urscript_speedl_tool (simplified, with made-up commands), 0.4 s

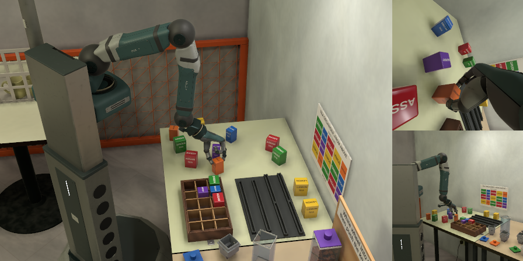R 67 1292 1510, 16 91 -38, 93 -1 38, 22, tips 15 20 124, 15 71 126, 7 44 66. Base. Camera 1356, -1 60 80, 100 2 0

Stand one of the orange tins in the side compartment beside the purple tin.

speedl(in_tool([-0.007, -0.001, -0.021, -0.35, -0.79, -0.52]), a=5)
rq_move(236)
set_thumb([0.000, 0.000, 0.000])
set_index([0.000, 0.000, 0.000])
set_middle([0.000, 0.000, 0.000])
set_base([0.000, 0.000, 0.000])
